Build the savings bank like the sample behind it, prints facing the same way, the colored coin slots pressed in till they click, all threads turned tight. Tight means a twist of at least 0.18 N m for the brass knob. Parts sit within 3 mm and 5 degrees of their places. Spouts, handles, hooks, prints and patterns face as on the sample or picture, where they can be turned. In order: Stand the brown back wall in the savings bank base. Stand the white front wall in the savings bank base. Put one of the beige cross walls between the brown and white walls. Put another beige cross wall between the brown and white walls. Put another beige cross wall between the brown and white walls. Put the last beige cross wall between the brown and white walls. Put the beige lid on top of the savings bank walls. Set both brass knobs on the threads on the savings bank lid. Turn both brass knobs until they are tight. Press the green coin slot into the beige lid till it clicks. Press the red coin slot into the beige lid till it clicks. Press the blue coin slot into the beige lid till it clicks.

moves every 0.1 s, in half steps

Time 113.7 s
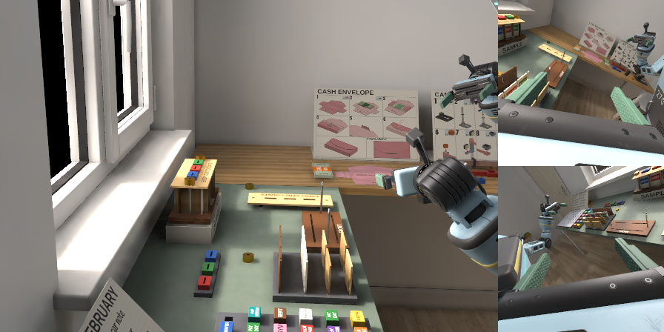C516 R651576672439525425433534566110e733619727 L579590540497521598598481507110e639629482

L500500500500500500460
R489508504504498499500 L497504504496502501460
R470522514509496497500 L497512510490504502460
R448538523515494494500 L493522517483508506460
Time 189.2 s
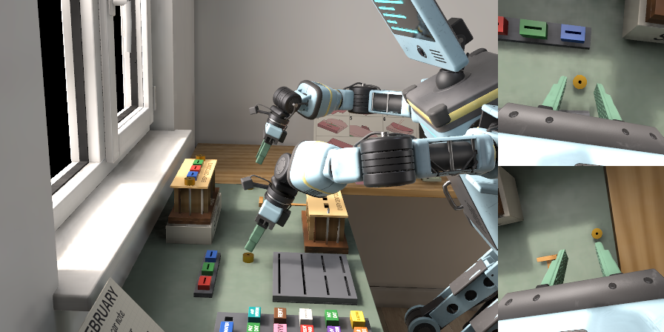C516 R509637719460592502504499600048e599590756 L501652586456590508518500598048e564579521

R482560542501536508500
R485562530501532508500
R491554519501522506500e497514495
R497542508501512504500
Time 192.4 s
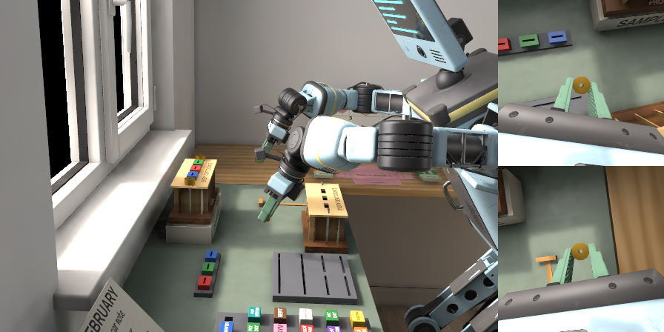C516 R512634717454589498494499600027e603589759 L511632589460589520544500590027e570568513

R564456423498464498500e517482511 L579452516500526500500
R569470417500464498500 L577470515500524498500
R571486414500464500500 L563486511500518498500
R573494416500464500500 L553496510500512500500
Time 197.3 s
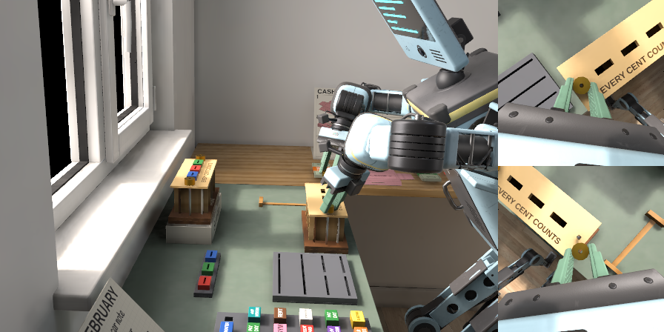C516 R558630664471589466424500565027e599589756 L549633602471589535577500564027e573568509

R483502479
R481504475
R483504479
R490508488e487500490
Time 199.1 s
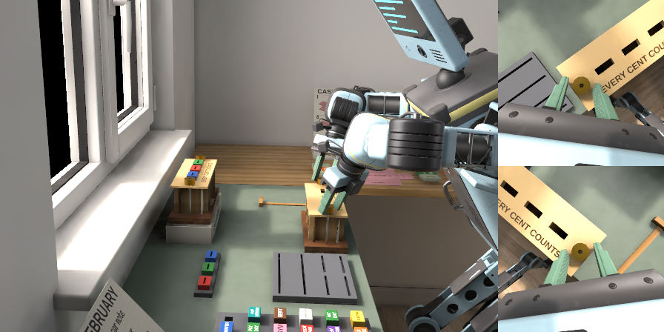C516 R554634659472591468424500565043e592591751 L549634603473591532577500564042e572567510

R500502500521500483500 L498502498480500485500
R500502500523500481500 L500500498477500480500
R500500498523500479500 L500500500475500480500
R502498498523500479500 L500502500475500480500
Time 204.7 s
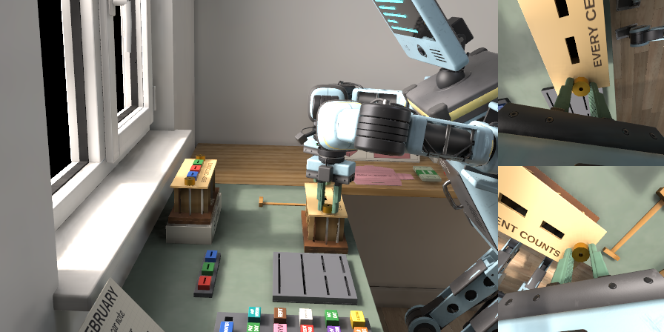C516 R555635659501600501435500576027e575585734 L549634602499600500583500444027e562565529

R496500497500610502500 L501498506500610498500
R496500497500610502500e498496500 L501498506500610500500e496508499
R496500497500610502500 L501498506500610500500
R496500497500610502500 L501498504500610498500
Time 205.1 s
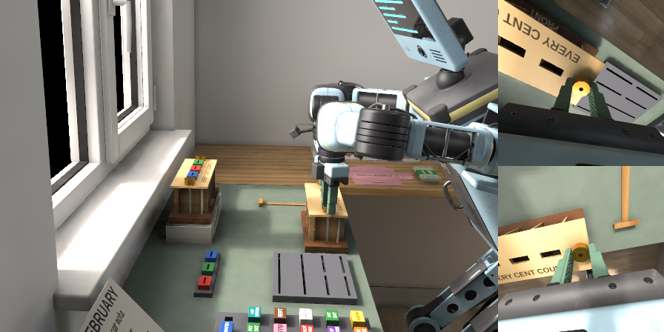C516 R555635659501600500502500600027e575585734 L549634603499600500527500404027e561567528

R496500497502610502500 L499498504500610498500e498508500
R498500498502608502500 L499498504500610500500
R498500498502608502500 L499498504500610500500
R498500498500610500500e498502500 L501498504500610500500e500504502
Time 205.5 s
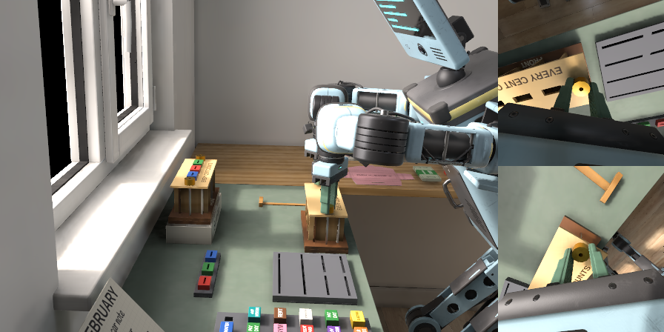C516 R554635659500600501580499559027e575585734 L549634603500600500440500420027e561569528

R498500498500610500500 L500498502500610500500
R500500500500602500500 L500498502500604500500
R500500500500564500500 L500498502500564500500
R500500500500524500510 L502498502500524500510
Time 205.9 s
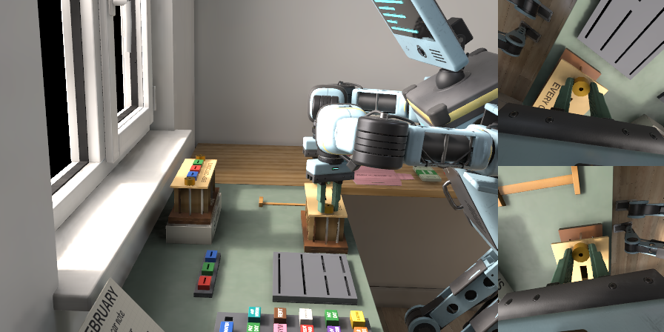C516 R554635659501600501600499504027e575585734 L549634603500600501406500467027e561571528

R500500500500504500509 L502498502500504500509
L500498500500500500500
hold
hold
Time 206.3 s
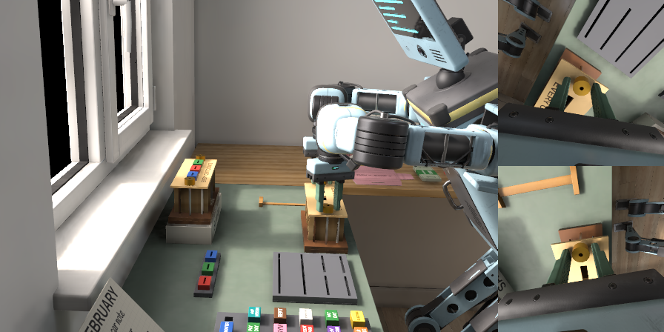C516 R554635659501600501600499504036e575585734 L549634603500600501405500468036e561571528

hold
R500500500500456500500 L500500500500458500500e500492502
R500500500500412500500 L500500500500414500500
R500500500500398500500 L500502500500398500500e501490504
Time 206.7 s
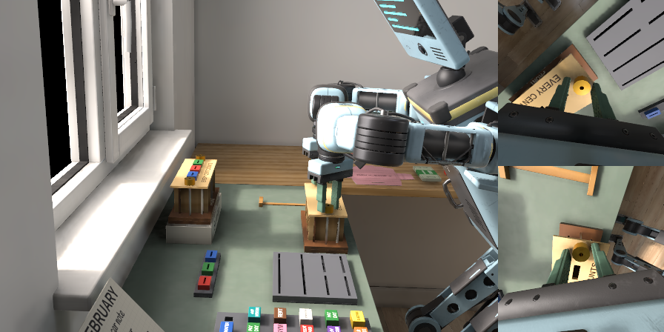C516 R554635659500600501590499544036e575585734 L549634603500600500426500433036e561570528

R500502500500398500500e498500500 L500504500500398500500
R500498500500396500500 L500498500500398500500
R498496500498394500500 L500496500502396500500
R502504500500396498500 L502504500502396498500
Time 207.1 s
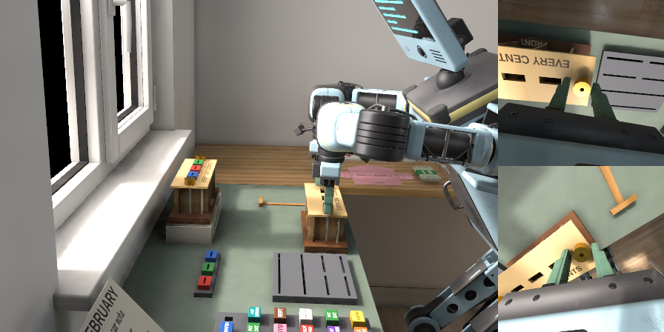C516 R554635659501600500533499594036e575585734 L549634603500600501494501400036e561568528

R500500500500396500500e500496500 L500500500500396500500
R500500498500396500500 L500500500500398500500e502486502
R500500500500396500500 L500500500500398500500
R500500500498396500500 L500500500500396500500
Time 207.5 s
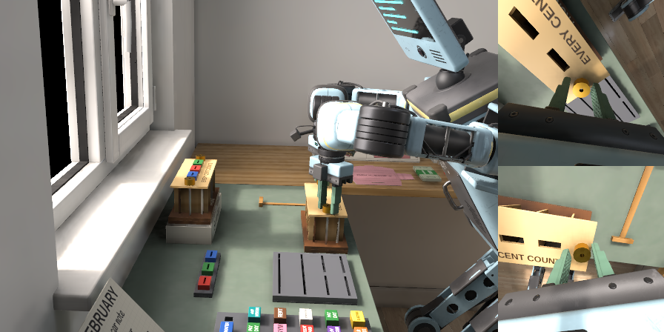C516 R554635659500600501466499594036e575585733 L549634603500600500557500418036e562566529

R500500500498396500500 L500500500502396500500e502492500
R500500500500396500500 L500500500502396500500
R500500500500396500500e500494500 L500500500500396500500e502486502
R500500500500396500500 L500500500500398500500
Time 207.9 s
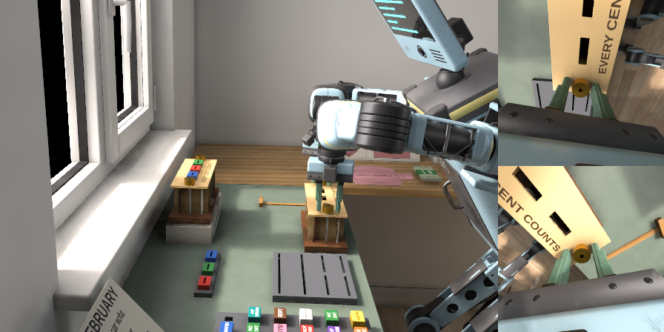C516 R554635659500600500410500544036e575585734 L549634603500600500598500482036e562564529

R500500500500396500500 L500500500500398500500
R500500500500396500500 L500500500500396500500e502488502
R500500500500394500500 L500500500500396500500
R500500500500396500500 L500500500502398500500e504486503
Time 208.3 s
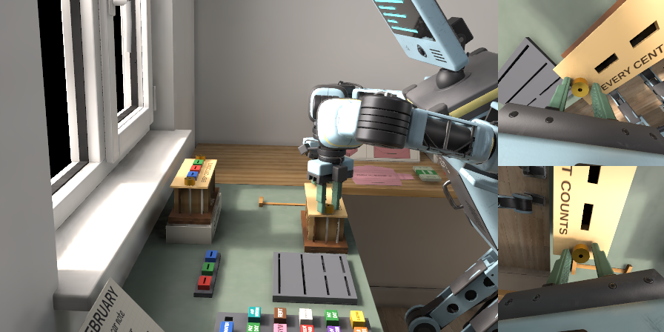C516 R554635659500600500409500458036e575585734 L549634603500600500577500563036e562562530

R500500500500396498500 L500500500500398500500
R500500500500396498500e498494498 L500500500500396500500
R500500500500396500500 L500500500500396500500
R500500500500396500500 L500500498500398500500e503484505
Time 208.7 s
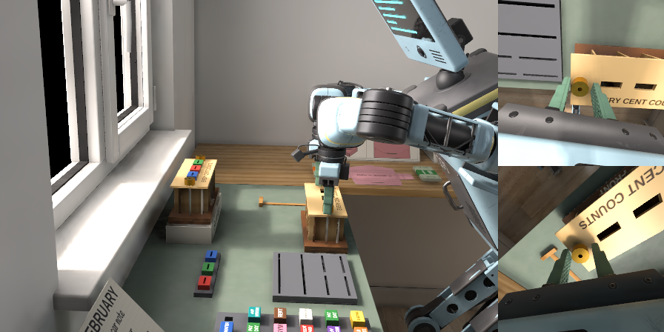C516 R554635659500600500465500406036e575585734 L549634603500600500511500599036e563559530

R500500500500396500500 L500500500500398500500
R500500500500396500500 L500500500500396500500
R500500500500396500500 L500500500500396500500e503484507
R500500500500396500500 L500500500500396500500
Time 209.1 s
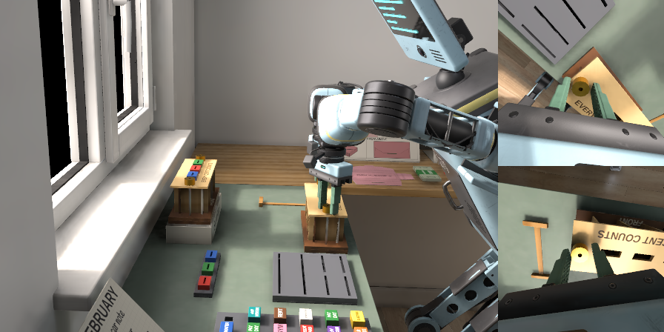C516 R554635659500600500541500409036e575585734 L549634603500600500439500579036e563556532

R500500500500396500500e500494500 L500500500500398500500
R500500500500396500500 L500500500500396500500e505480507
R500500500500404500500 L500500500500404500500
R500500500500440498500 L502500500500440500500
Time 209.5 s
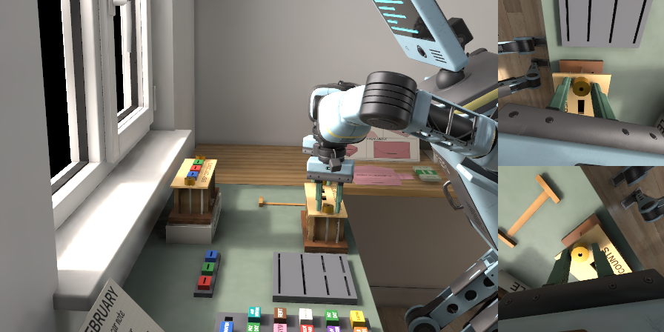C516 R554635659500600500591500458036e575585734 L549634603500600500402500519036e564552533

R500500500500478500500 L500500500
R500500500500496500500
R500500500500500500484 L500500500500500500484
R500500500 L500500500
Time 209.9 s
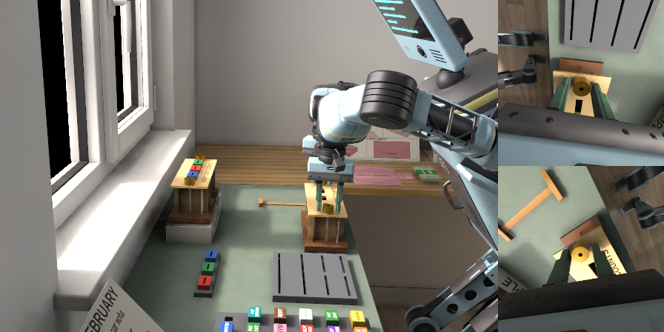C516 R554635659500600500592500462030e575585734 L549634603500600500401500515029e564552533

hold
hold
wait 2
R500500500500500500504 L500500500500500500504
R500500500500506500500 L500500500500508500500
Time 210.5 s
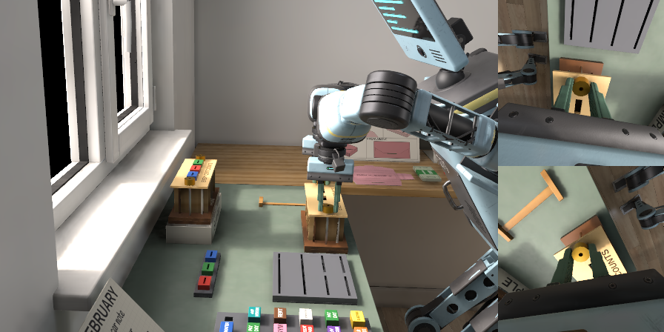C516 R554635659500600500592500461027e575585734 L549634603500600500401500516027e564552533

R502500500500544500500 L500500500500544500500
R502500500500582500500 L500500500500582500500
R500500500500600500500 L500500500500600500500e497512493
R500500500500604500500 L500500500500602500500
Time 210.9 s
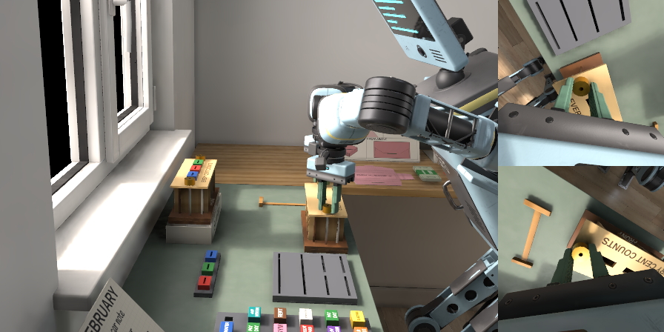C516 R554635659500600500554500416027e575585734 L549634603500600500428500569027e564554532

R500500498500606500500e498494498 L500500500500602500500
R502500498502604500500 L500500500500602500500
R502500498500604500500 L500500502500604500500e497514495
R500500498500604500500 L500500502500604500500
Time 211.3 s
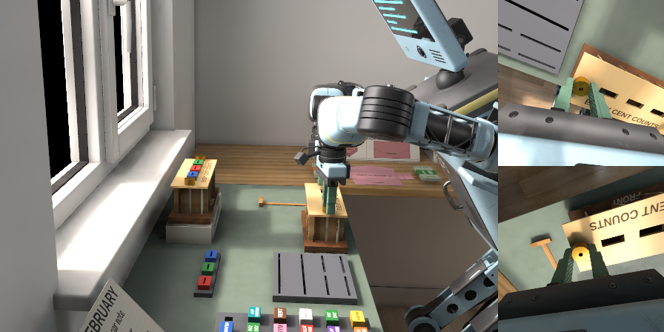C516 R554635660500600500479501402027e575585734 L549634603500600500496500600027e563558531

R500500498500604500500 L500500502500604500500
R501500496500604500500 L500498502500604500500e498508500
R501500496500604502500 L499498504500604500500
R501500496500604502500 L499498504500604500500
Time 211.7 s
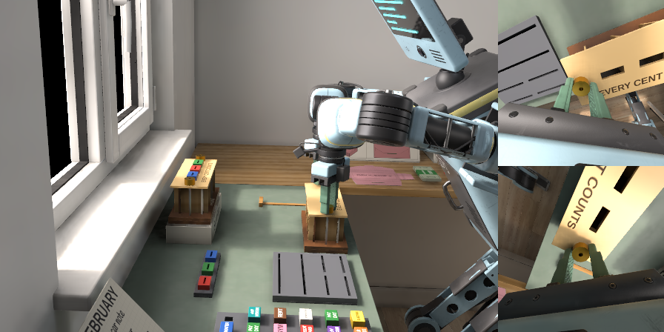C516 R554635660500600501417501445027e575585734 L549634603500600500567500574027e563560530

R499500496500604500500e498496498 L499498504502604500500
R499500496498604500500 L499498504502602500500
R499500496500604502500 L499498506500602500500e498504498
R499500496500604502500 L501498506500604500500
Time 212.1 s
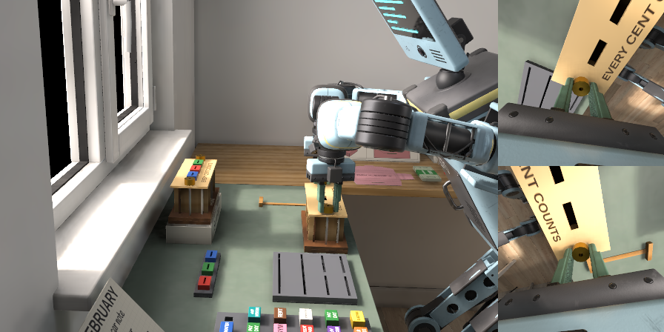C516 R554635660501600501402500520027e575585734 L549634603500600500600500507027e562563529

R499500496498604502500 L501498506502604500500
R497500495498604502500 L501498506502604500500e498510500
R497500495500604502500 L501498506502604498500
R497500495500604502500e498494498 L501498506502604498500
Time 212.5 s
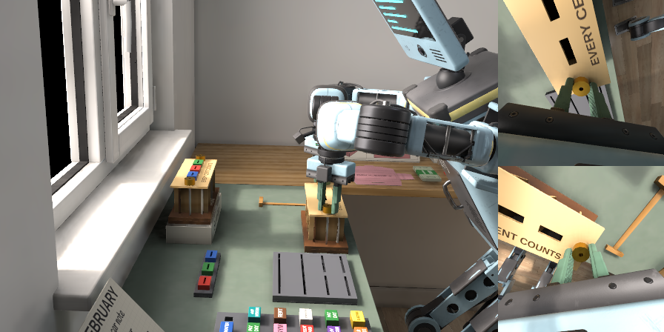C516 R554635660501600501444500583027e575585734 L549634603500600500576500435027e562565529

R499500496500604502500 L501498504500604500500
R497500495500604502500 L501498504500604500500e498508502
R499498496500604502500 L501498504500604498500
R498498498500604502500 L501498504500604498500e500502498
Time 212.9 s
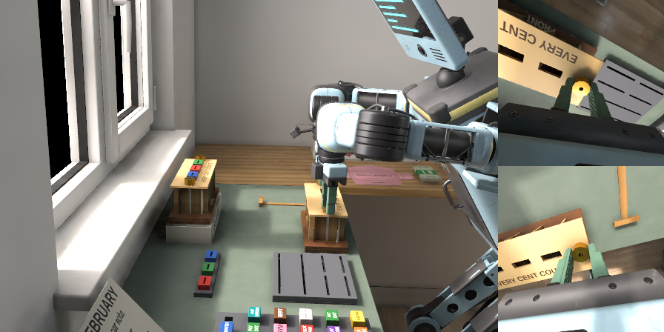C516 R554635659501600500518500598027e576585734 L549634603500600500509500400027e561568528

R498498498500604502500e498498498 L499498504500602500500
R498498498500604502500 L499498504500602500500
R498500498500604502500 L500498502500604500500
R500500498500604500500 L502498502500604500500
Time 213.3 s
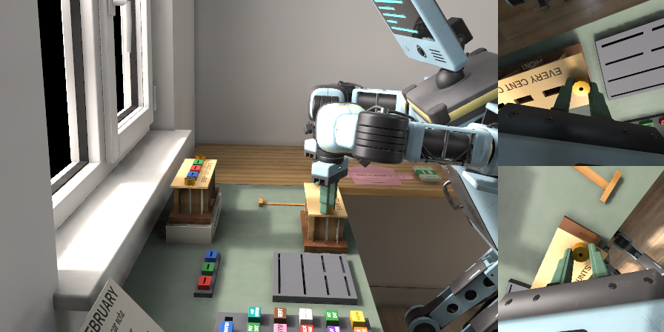C516 R554635659500600500582500557027e575585734 L549634603500600500437500422027e561569528

R500498498500606500500 L502498500500604500500
R500498498500598500500e498494498 L502498500500596500500
R500498498500560500500 L502498500500560500500
R500498498500522500510 L502498500500522500510
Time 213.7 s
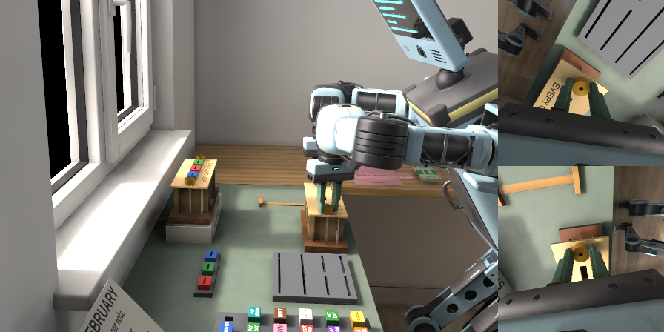C516 R554635659500600500600500504028e575585734 L549635603500600500406500467027e561571528

R502498498500504500509 L500498500500504500509
R502500500 L500498500
hold
hold
hold
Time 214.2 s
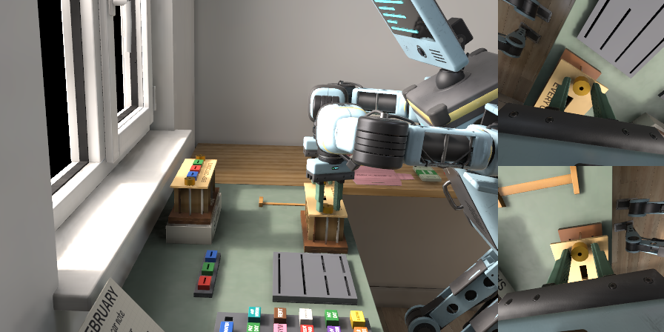C516 R554635659500600500600500504036e575585734 L549634603500600500405500468036e561571528

R500500500500456500500 L500500500500458500500e499494504
R500500500500414500500 L500500500500414500500
R500500500500398500500 L500500500500398500500e502486500
R500500500500396498500 L500502500500396498500
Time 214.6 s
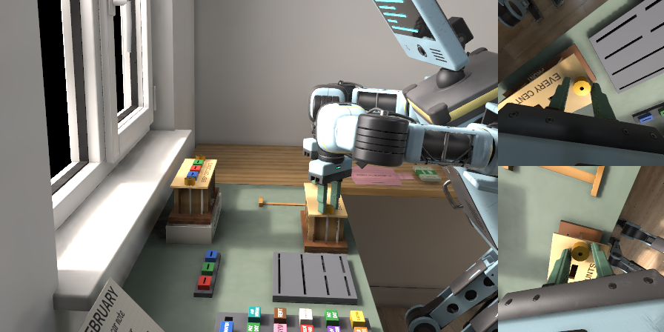C516 R554635659500600500590500543036e575585734 L549634603500600500426500433036e561569528

R500498500500396500500e500498500 L500500500502396500500
R498498500500396500500 L500498500502398500500
R500502500500396500500 L500500500500398500500
R500502500500396500500 L500502500500396500500e499494504
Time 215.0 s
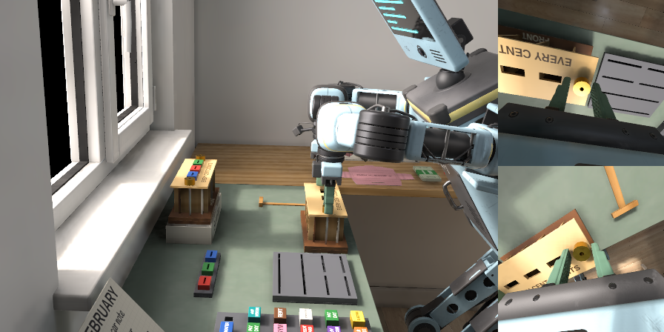C516 R554635659500600500524499597036e575585734 L549634603500600500503500400036e561568528

R500500500500394500500 L500500500500396500500
R500500500500394500500 L500500500502396500500e502490502
R500502500500396500500 L500502500502398500500
R500498500500396500500e500496502 L500500500500398500500e502486502
